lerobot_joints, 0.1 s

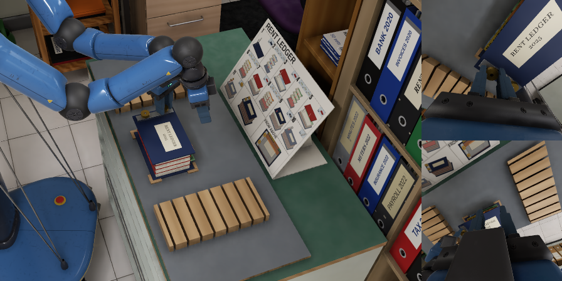R joints -7 36 87 0 -110 3, 655 -145 240, 23 3 -97, 7 -100 -1, 34. L joints -26 27 82 0 -108 165, 537 -9 122, 0 0 -100, -65 -76 0, 24. Torso joints 803. Base. Camera 599 -1176 1309, 5 66 -75, 100 -2 5
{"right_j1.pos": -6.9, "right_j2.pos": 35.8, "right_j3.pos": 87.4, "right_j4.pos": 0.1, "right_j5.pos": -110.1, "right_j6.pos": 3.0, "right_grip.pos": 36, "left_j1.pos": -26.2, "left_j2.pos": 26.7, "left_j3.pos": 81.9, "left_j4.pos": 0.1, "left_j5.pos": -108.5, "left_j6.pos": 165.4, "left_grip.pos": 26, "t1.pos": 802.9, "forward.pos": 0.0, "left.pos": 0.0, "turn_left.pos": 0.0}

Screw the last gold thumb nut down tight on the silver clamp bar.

{"right_j1.pos": -7.0, "right_j2.pos": 35.8, "right_j3.pos": 87.4, "right_j4.pos": 0.1, "right_j5.pos": -110.1, "right_j6.pos": 3.0, "right_grip.pos": 36, "left_j1.pos": -26.1, "left_j2.pos": 26.6, "left_j3.pos": 81.8, "left_j4.pos": 0.2, "left_j5.pos": -108.4, "left_j6.pos": 153.4, "left_grip.pos": 0, "t1.pos": 802.9, "forward.pos": 0.1, "left.pos": 0.0, "turn_left.pos": 0.0}
